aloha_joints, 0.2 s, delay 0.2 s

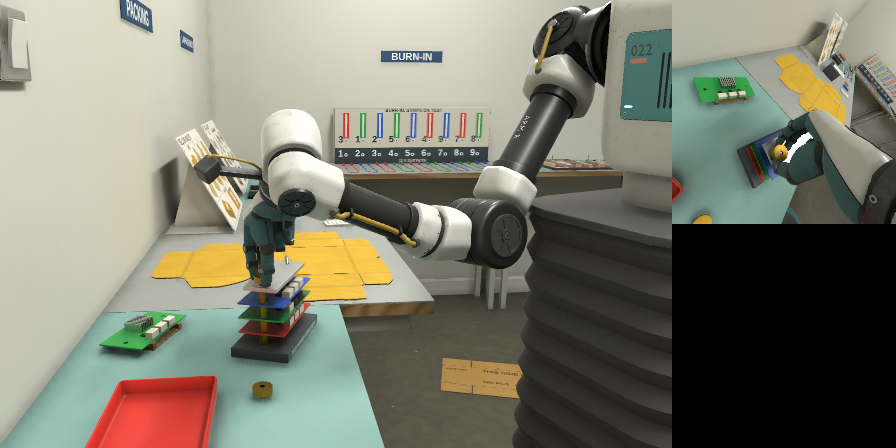R joints 34 -8 81 -48 -112 80, 500 -280 929, 0 0 -100, -8 -100 0, 19, tips 15 29 124, 24 63 125, 6 64 125, -10 40 63, -21 39 57. Torso joints 364. Base. Camera 757 499 1190, -42 -88 -22, -90 43 0
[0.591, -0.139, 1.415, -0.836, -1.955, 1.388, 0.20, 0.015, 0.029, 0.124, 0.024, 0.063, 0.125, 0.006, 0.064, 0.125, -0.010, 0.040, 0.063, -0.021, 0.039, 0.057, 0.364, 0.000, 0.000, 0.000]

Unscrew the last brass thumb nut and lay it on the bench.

[0.432, -0.118, 1.714, -0.668, -1.709, 0.816, 0.04, 0.016, 0.042, 0.120, 0.023, 0.056, 0.123, 0.006, 0.057, 0.122, -0.010, 0.040, 0.059, -0.021, 0.040, 0.055, 0.364, 0.000, 0.000, 0.000]
